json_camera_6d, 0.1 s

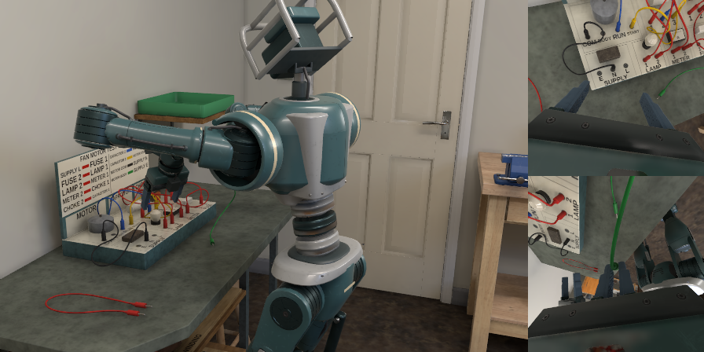R -124 -4 1755, -16 95 -25, 93 23 28, 11. L -298 72 1597, -32 74 59, 75 -18 63, 90. Base. Camera 701, 1 -96 -27
{"right": {"position": [-0.124, -0.004, 1.755], "rotation": [-0.323, 0.192, 0.927, 0.932, 0.232, 0.277], "gripper": 0.011}, "left": {"position": [-0.298, 0.072, 1.597], "rotation": [-0.576, -0.645, 0.503, 0.754, -0.181, 0.631], "gripper": 0.090}, "base": [0.000, 0.000, 0.000]}

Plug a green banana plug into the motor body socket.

{"right": {"position": [-0.126, -0.045, 1.742], "rotation": [-0.429, 0.028, 0.903, 0.880, 0.238, 0.410], "gripper": 0.000}, "left": {"position": [-0.277, 0.079, 1.608], "rotation": [-0.546, -0.662, 0.514, 0.778, -0.171, 0.605], "gripper": 0.090}, "base": [0.000, 0.000, 0.000]}
